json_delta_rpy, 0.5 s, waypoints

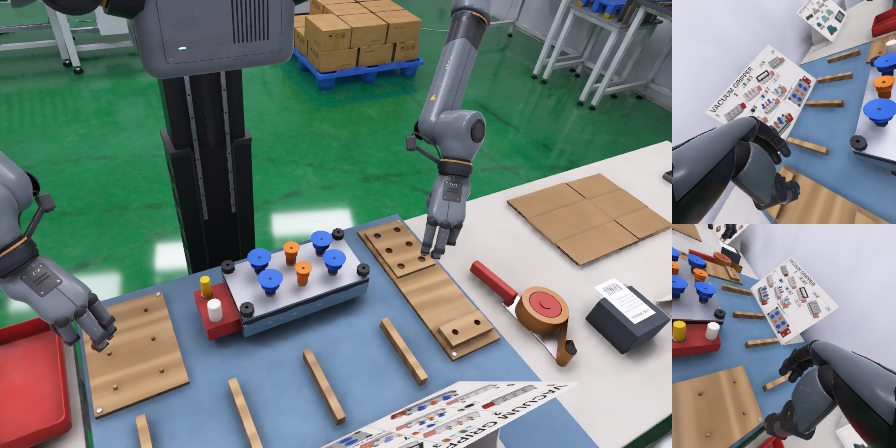R 425 -336 193, 0 1 -100, 82 57 0, 57, tips 17 10 123, 27 83 125, 6 83 125, -13 41 66. L 481 281 194, 1 0 -100, -81 58 -1, 34, tips 17 -21 123, 26 -72 124, 6 -72 124, -13 -40 66. Base. Camera 937 -230 821, -62 39 -68, 46 88 9

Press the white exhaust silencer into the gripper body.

{"done": true}
